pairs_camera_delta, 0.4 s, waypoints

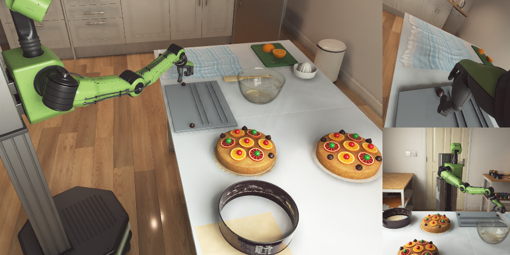R -37 -247 1756, 0 80 60, 45 -54 71, 29, tips 16 16 107, 16 77 107, 6 44 74, -10 40 66. Base. Camera 907, 0 -80 -61

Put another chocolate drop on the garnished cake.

position x=+0 y=+7 z=+4 rotation rx=+0.1 ry=+0.0 rz=+0.1 grip=-7 thumb thumb_x=+1 thumb_y=+8 thumb_z=-1 index index_x=+1 index_y=-8 index_z=+0 middle middle_x=+0 middle_y=+0 middle_z=+0 ring ring_x=+0 ring_y=+0 ring_z=+0 | base forward=+0 left=+0 turn_left=+0.0
